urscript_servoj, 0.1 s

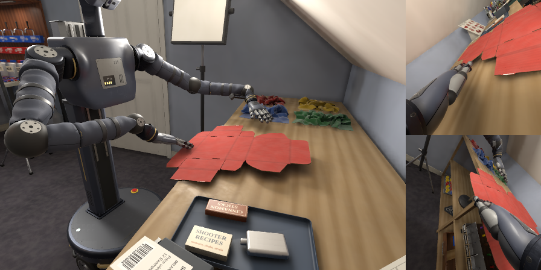R joints 57 38 -93 120 33 -43 26, 388 12 724, 13 10 -99, 36 92 14, 29, tips 56 104 75, 26 140 101, 5 155 101, -17 145 97, -39 121 88. L joints 35 51 -18 55 106 -66 -77, 607 451 768, 26 -23 -94, -64 69 -34, 29, tips 54 -105 74, 27 -144 97, 5 -154 102, -17 -145 97, -39 -121 88. Torso joints 598. Base. Camera 935 -636 1177, -47 79 -39, 86 51 0
servoj([0.9992, 0.6635, -1.6294, 2.1023, 0.5752, -0.7490, 0.4531]) # right
rq_move(179) # right
set_thumb([0.056, 0.104, 0.075]) # right
set_index([0.026, 0.140, 0.101]) # right
set_middle([0.005, 0.155, 0.101]) # right
set_ring([-0.017, 0.145, 0.097]) # right
set_little([-0.039, 0.121, 0.088]) # right
servoj([0.6066, 0.8867, -0.3214, 0.9643, 1.8444, -1.1441, -1.3357]) # left
rq_move(178) # left
set_thumb([0.054, -0.105, 0.074]) # left
set_index([0.027, -0.144, 0.097]) # left
set_middle([0.005, -0.154, 0.102]) # left
set_ring([-0.017, -0.145, 0.097]) # left
set_little([-0.039, -0.121, 0.088]) # left
set_torso([0.598])
set_base([0.000, 0.000, 0.0000])

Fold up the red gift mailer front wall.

servoj([0.9734, 0.6578, -1.6343, 2.0797, 0.5497, -0.7339, 0.4506]) # right
rq_move(177) # right
set_thumb([0.056, 0.104, 0.074]) # right
set_index([0.027, 0.144, 0.096]) # right
set_middle([0.005, 0.153, 0.102]) # right
set_little([-0.040, 0.122, 0.086]) # right
servoj([0.6590, 0.7776, -0.2927, 0.8184, 1.8649, -1.1461, -1.5579]) # left
set_thumb([0.055, -0.105, 0.074]) # left
set_middle([0.004, -0.154, 0.102]) # left
set_little([-0.040, -0.122, 0.086]) # left
set_base([0.000, 0.000, 0.0005])
